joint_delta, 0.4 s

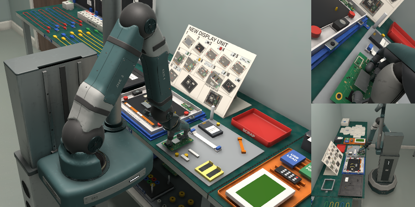R joints -97 29 138 -24 6, -10 423 14, -7 0 -100, -3 100 0, 29, tips 16 16 107, 16 78 107, 6 44 74. Torso joints 575. Base. Camera 806 -374 900, -65 54 -53, 62 78 4

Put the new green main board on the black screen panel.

R500501501498500493t501505500i501495500m500500501 B500500500
